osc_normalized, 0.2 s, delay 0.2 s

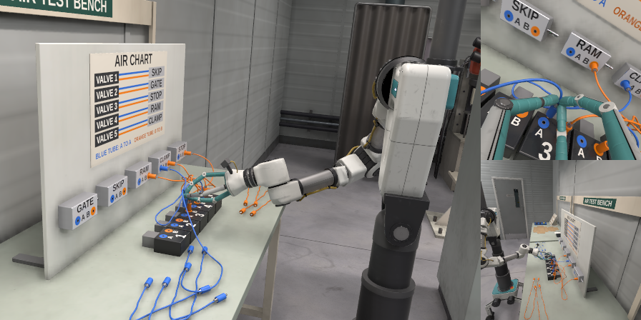R 600 -259 114, 92 0 -39, -1 -100 -1, 2, tips 0 -10 199, 2 2 200, -6 5 198. Base. Camera 153 1034 607, 21 -94 -26, -97 -23 7

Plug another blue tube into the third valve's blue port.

[0.001, -0.003, -0.032, 0.004, -0.007, 0.000, 1.00, 0.000, 0.000, 0.000, 0.000, 0.000, 0.000, 0.000, 0.000, 0.000, 0.000, 0.000, 0.000]
